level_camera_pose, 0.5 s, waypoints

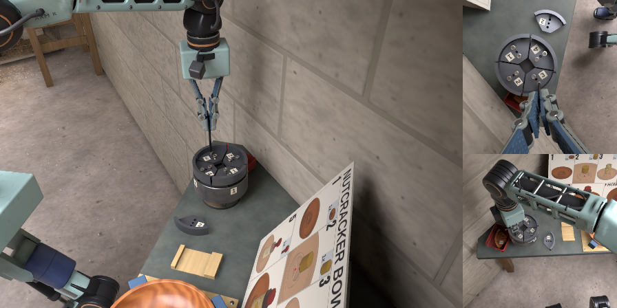R -58 480 721, 0 100 0, -99 0 -16, 4. Base. Camera 674, -1 62 78, 100 1 0
R485620430500600500401500484004 B500500500

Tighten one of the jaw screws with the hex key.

R485620430500600501473501404000
